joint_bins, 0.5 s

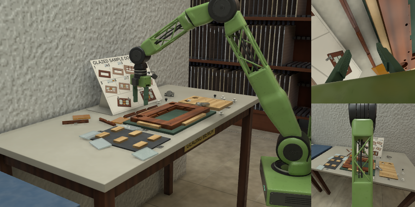R joints 10 25 99 0 55 -63, 792 -126 44, 0 0 -100, -80 60 0, 71. Torso joints 359. Base. Camera 364 1616 497, 19 -95 -25, -98 -20 0

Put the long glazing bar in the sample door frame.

129 130 131 128 124 97 61 128 128 128 128
